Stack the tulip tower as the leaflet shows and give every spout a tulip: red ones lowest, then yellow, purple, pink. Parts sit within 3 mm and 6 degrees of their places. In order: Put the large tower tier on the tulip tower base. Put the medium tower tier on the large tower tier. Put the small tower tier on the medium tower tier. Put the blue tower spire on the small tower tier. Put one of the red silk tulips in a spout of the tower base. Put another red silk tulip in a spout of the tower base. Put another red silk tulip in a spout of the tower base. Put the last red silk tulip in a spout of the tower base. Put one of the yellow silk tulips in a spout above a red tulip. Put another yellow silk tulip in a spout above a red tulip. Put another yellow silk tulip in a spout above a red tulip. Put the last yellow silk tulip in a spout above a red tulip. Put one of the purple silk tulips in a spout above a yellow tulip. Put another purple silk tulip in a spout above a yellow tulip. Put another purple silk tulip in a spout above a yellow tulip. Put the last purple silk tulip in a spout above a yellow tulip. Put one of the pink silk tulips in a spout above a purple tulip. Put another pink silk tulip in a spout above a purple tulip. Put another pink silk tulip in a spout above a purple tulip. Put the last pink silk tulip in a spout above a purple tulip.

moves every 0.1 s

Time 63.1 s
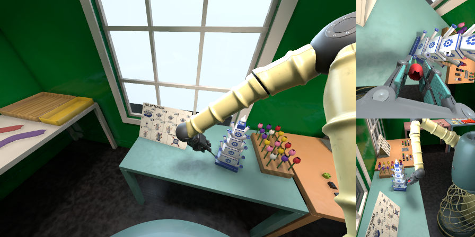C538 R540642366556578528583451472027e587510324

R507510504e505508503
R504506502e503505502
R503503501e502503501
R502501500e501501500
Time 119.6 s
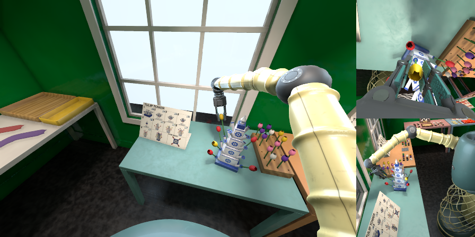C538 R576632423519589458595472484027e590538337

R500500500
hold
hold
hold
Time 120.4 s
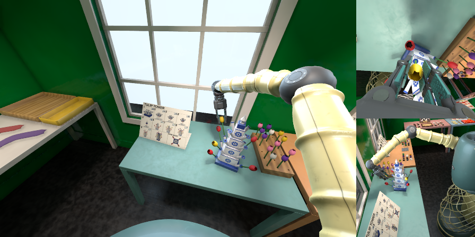C538 R577637419519589458595472484027e593538336

R503512491
R502509493
R501505496
hold
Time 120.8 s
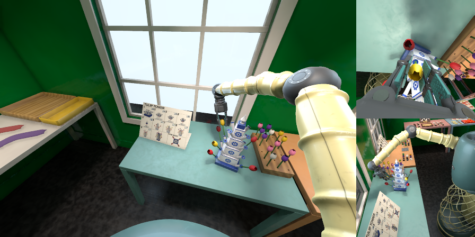C538 R578640417519589458595472484027e595538336

hold
hold
R500499500500500500516
hold
hold
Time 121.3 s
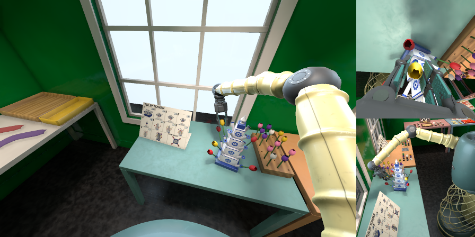C538 R578640417519589458595472484041e595538336

R499500500
R498495503
R497487508
R496478514
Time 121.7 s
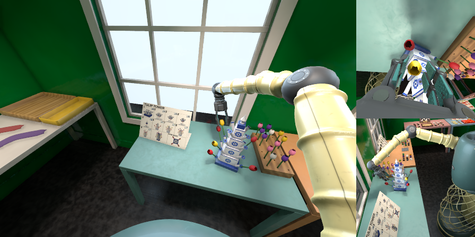C538 R578638419519589458595472484044e594538336

R497472517
R508467517
R526465514502500501500e507495497
R543469507504500501500e523490489
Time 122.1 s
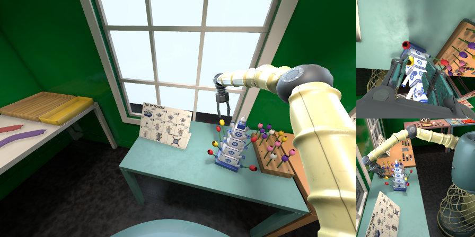C538 R582624426519589459595473483044e592537336

R555477499506500502500
R559485492508499503500
R559492487510499503500e549479469
R559499483510500503500e551483466
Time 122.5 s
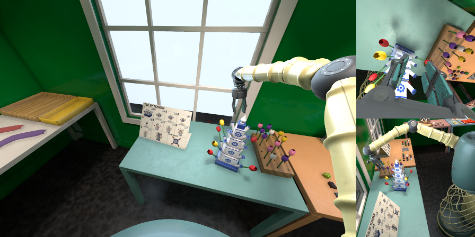C538 R606617423515594470596478481044e609529326

R560504481510500503500e551488464
R559507480510500503500e549491463
R558509479510500503500e548495461
R557509480510500503500e545499462
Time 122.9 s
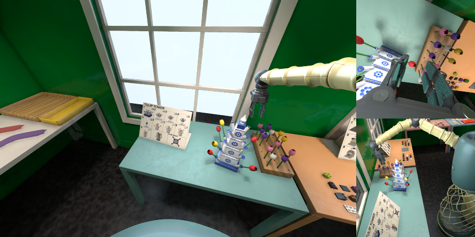C538 R632621415511598484597486479044e630525311

R559511480510500503500e544504461
R558512481510500503500e541507462
R558514481510500503500e539511463
R557516482510500503500e536514464
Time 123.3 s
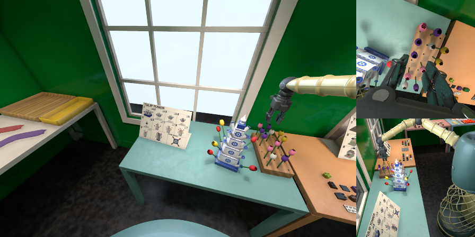C538 R657626407506600498597494477044e648528294

R558518483509500502500e533518468
R553522486507500502500e527521475
R546527489505500501500e520523484
R533531492503500500500
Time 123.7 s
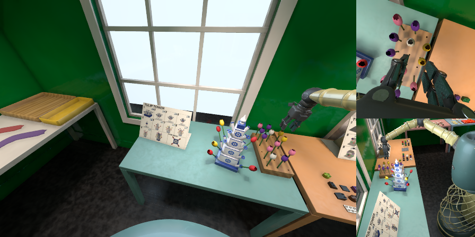C538 R680636401502600509597500477044e659537284

R517530496
R506526499
R500520500
R499511500
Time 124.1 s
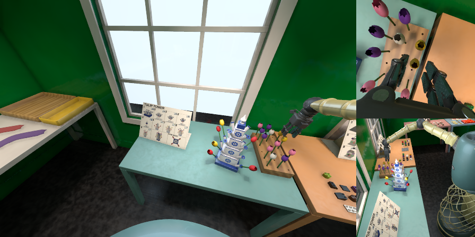C538 R685647399502599510597500477044e661543285

R499505499
hold
hold
hold
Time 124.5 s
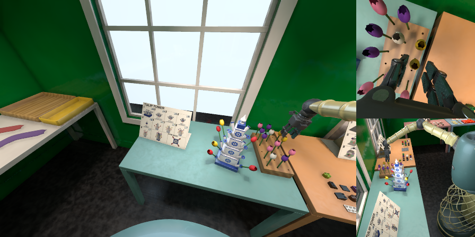C538 R685649399503599510597500477044e661544285

R499508499
R499518498e503511501
R499525498
R500526499
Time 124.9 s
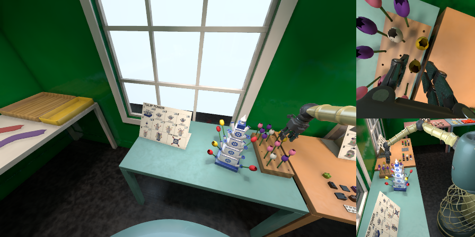C538 R685656399503599510597500477044e662547286

R499521500
R499514501
R499506500
hold
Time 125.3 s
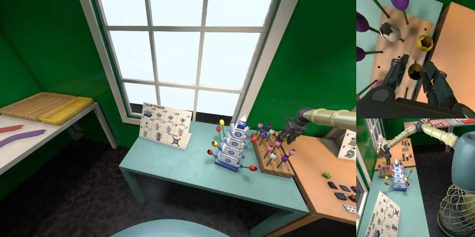C538 R685663399503599510597500477044e661551288

hold
R499499500501500500481
hold
hold
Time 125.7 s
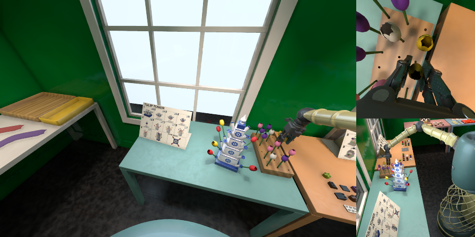C538 R685663399503599511597500477028e662551288

hold
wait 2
R500488499
R500475499
R498464499e501484491
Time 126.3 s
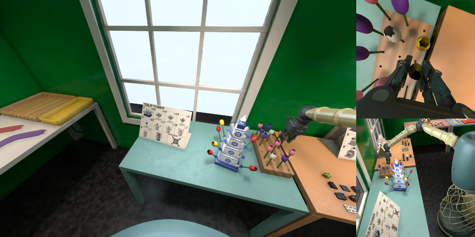C538 R685658399503599511597500477028e662548286

R496459497e501481488
R492453488e503472478
R488447477501500501500e508468465
R484446467504500502500e514469450
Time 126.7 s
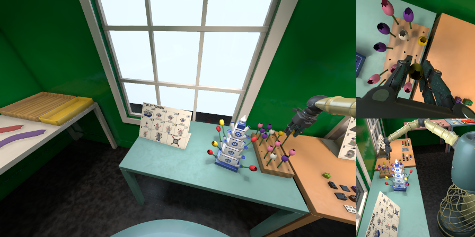C538 R682638394503599512597500477028e664536276

R481448460506500503500e517474437
R481455455509500504500e520484428
R481462453510500505500e522497421
R480471450511499505500
